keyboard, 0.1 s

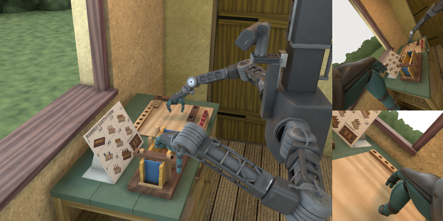R 69 1019 1961, -1 100 0, -100 -1 8, 60, tips 15 9 124, 24 84 125, 6 84 125, -10 41 66. L 21 671 951, -11 97 24, 40 26 -88, 96, tips 15 12 123, 21 -106 124, 4 -106 125, -13 -107 122. Base. Camera 1104, 0 46 89, 100 0 0

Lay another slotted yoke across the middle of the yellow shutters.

B 8 -1 -2.7
